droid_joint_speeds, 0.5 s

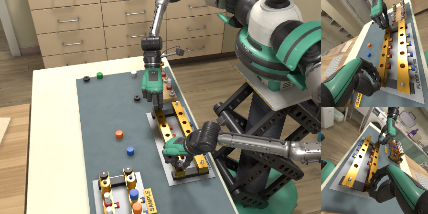R joints 89 60 -101 119 88 -42 -17, 405 -97 78, -1 -2 -100, 31 95 -2, 20, tips 15 29 124, 24 64 125, 7 64 125, -10 43 56, -22 42 51. L joints 61 73 -70 115 90 -47 -25, 440 201 78, 0 0 -100, -50 86 0, 19, tips 15 -28 124, 24 -62 125, 6 -61 125, -10 -43 56, -22 -42 51. Torso joints 263. Base. Camera 746 888 945, -26 -72 -65, -94 34 0

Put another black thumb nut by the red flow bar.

[-0.25, -0.11, 0.16, 0.41, -1.57, -0.77, 2.57, 0.95, 0.000, 0.003, 0.000, -0.001, -0.002, 0.001, -0.001, -0.003, -0.001, 0.000, 0.000, 0.000, 0.000, 0.000, 0.000, 0.05, -0.34, 0.10, -0.48, 0.54, -0.72, -1.34, 0.96, 0.000, 0.000, 0.000, 0.000, 0.000, 0.000, 0.000, 0.000, 0.000, 0.000, 0.000, 0.000, 0.000, 0.000, 0.000, 0.000, 0.000, 0.000, 0.000]
